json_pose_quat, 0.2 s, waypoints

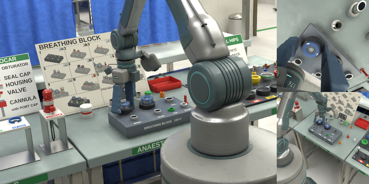R 534 81 65, -1 0 -100, 55 -83 -1, 68. Base. Camera -941 559 673, 89 -31 -34, -35 -93 -6
{"arm": {"position": [0.534, 0.081, 0.065], "rotation": [0.002, -0.957, -0.289, 0.005], "gripper": 0.068}, "base": [0.000, 0.000, 0.000]}

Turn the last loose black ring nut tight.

{"arm": {"position": [0.544, 0.090, 0.064], "rotation": [0.005, -0.865, -0.501, 0.001]}}
